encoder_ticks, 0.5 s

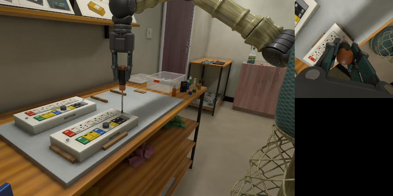R joints 132 40 43 100 120 70 149, 760 -257 993, 0 0 -100, -96 30 0, 28. Torso joints 563. Base. Camera 841 388 1138, -26 -91 -34, -97 25 5
3552,2501,2533,3184,3409,2847,3738,28,563,0,0,2048

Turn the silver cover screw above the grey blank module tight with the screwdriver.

3550,2506,2544,3181,3407,2858,3673,20,563,0,0,2048
